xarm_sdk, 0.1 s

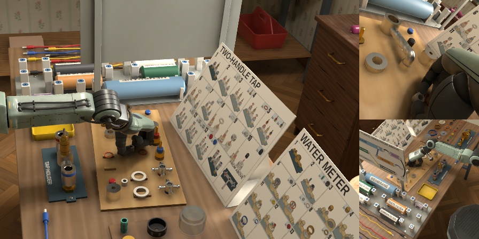R 636 238 10, 4 5 -100, 65 76 6, 4, tips 23 38 128, 25 70 130, 8 52 86, -13 48 77. Base. Camera 620 -978 929, 10 83 -55, 99 -6 9
arm.set_servo_cartesian([635.6, 237.7, 9.5, 176.4, 0.1, 139.7])
arm.set_gripper_position(31)
arm.move_thumb(22.8, 38.1, 127.6)
arm.move_index(24.5, 70.3, 129.9)
arm.move_middle(7.9, 52.4, 86.4)
arm.move_ring(-13.5, 48.2, 77.0)
base.move(0.0, 0.0, 0.0)

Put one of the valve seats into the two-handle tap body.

arm.set_servo_cartesian([635.1, 237.6, 14.4, 176.4, 0.1, 139.7])
arm.set_gripper_position(0)
arm.move_thumb(22.8, 44.0, 125.6)
arm.move_index(25.5, 64.5, 127.9)
arm.move_middle(7.9, 52.4, 82.4)
arm.move_ring(-13.5, 48.2, 73.6)
base.move(-0.2, 0.0, 0.0)
